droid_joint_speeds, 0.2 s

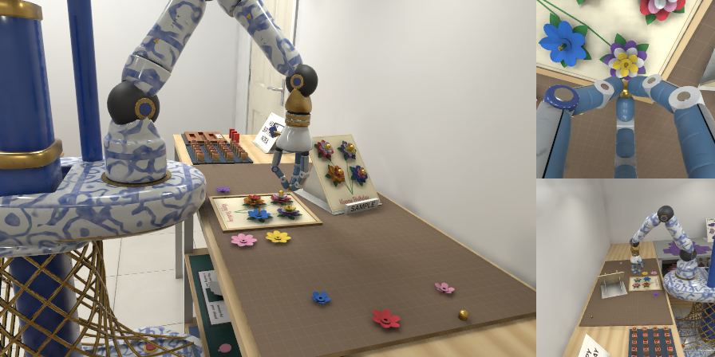R joints -29 27 -49 121 29 45 -29, 428 -82 100, -1 0 -100, 98 -17 -1, 7, tips 0 -11 146, 9 5 146, -11 6 146. Torso joints 511. Base. Camera 108 -894 402, 29 90 -32, 96 -28 7

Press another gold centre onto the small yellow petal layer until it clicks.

[0.01, 0.00, 0.00, -0.01, 0.00, 0.00, 0.00, 1.00, 0.000, 0.000, 0.000, 0.000, 0.000, 0.000, 0.000, 0.000, 0.000, 0.000, 0.000, 0.000, 0.00]
